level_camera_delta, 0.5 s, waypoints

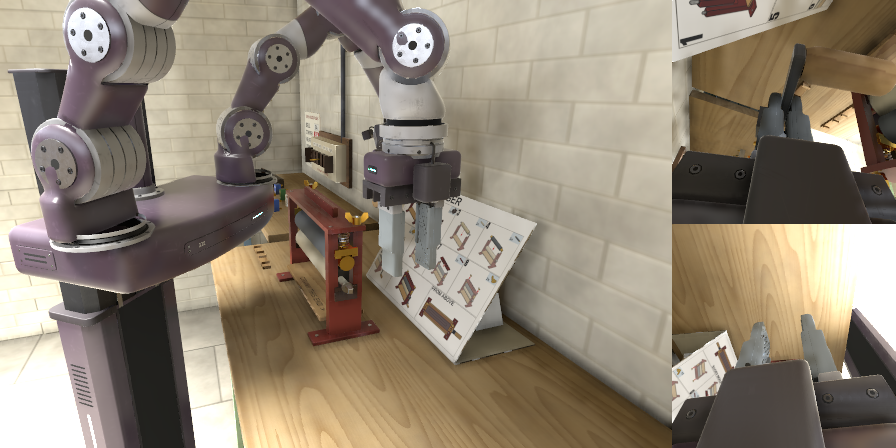R 82 186 448, 1 100 -1, -91 1 -41, 34. L 119 267 1117, -19 94 29, -81 2 -59, 7. Base. Camera 499, 0 30 95, 100 1 0

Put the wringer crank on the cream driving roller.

R500500500500500500500 L525530295485455455493
